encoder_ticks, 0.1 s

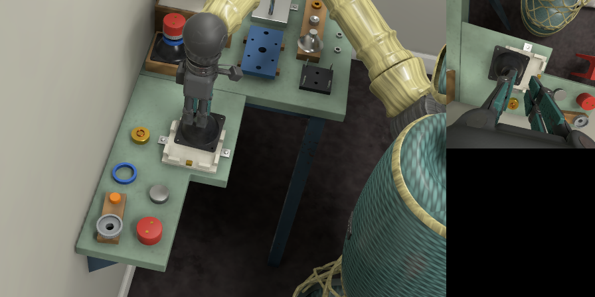R joints 116 48 88 121 113 96 -105, 576 -133 123, 1 0 -100, 2 100 0, 27. Torso joints 429. Camera 439 853 1273, 4 -62 -79, -98 -18 9
3364,2589,3054,3419,3338,3142,858,27,429

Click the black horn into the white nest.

3362,2584,3054,3420,3340,3136,863,0,429
